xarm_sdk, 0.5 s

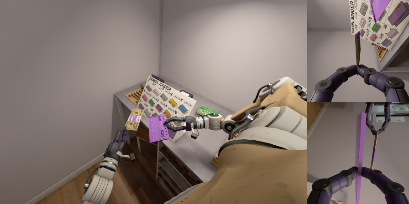R 332 -362 196, 68 72 -18, 14 11 98, 0, tips 0 -5 145, 0 10 146. L 423 -173 228, 66 -75 -2, -5 -1 -100, 0, tips 0 6 144, 0 -6 146. Base. Head -40 39. Camera 79 -59 668, 59 -50 -63, -65 -76 0
right.set_servo_cartesian([332.0, -362.0, 195.6, 100.2, -1.8, 136.3])
right.set_gripper_position(0)
right.move_thumb(0.0, -4.9, 144.5)
right.move_index(0.0, 10.0, 145.6)
left.set_servo_cartesian([422.5, -173.2, 228.1, -91.4, -2.7, -138.6])
left.set_gripper_position(0)
left.move_thumb(0.0, 5.5, 144.5)
left.move_index(0.0, -5.8, 145.7)
base.move(0.0, 0.0, 0.0)
head.move(-40.2, 39.0)

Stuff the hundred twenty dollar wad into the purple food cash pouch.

right.set_servo_cartesian([342.9, -346.3, 227.1, 91.5, -4.1, 122.9])
right.move_thumb(0.0, 22.6, 126.0)
right.move_index(0.0, -32.3, 113.5)
left.set_servo_cartesian([422.5, -173.1, 228.1, -91.4, -2.6, -138.6])
left.move_thumb(0.0, -22.1, 125.9)
left.move_index(0.0, 36.1, 110.7)
base.move(-0.2, 0.0, 0.0)
head.move(-40.1, 39.0)
